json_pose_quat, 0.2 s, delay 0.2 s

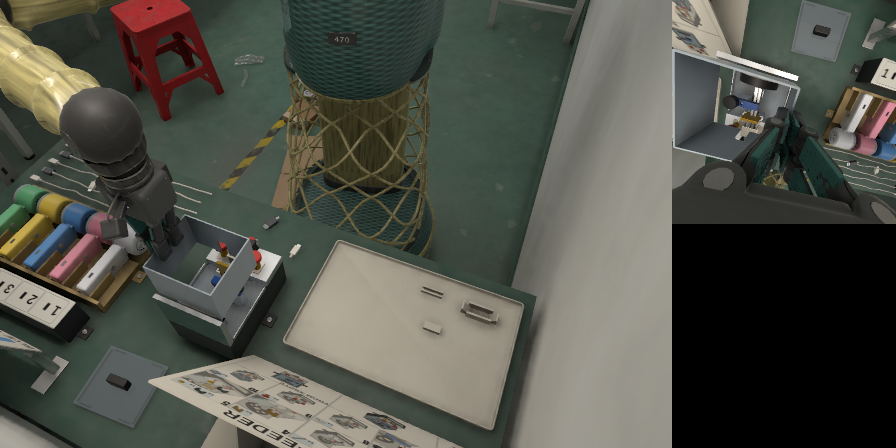R 760 -188 212, 0 0 -100, -25 -97 0, 2. Base. Camera 1140 167 815, -59 -13 -79, -17 98 -4
{"arm": {"position": [0.760, -0.188, 0.212], "rotation": [0.001, 0.992, -0.128, 0.000], "gripper": 0.002}, "base": [0.000, 0.000, 0.000]}

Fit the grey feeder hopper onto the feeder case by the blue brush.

{"arm": {"position": [0.760, -0.188, 0.199], "rotation": [-0.008, 0.992, -0.128, 0.002], "gripper": 0.000}}
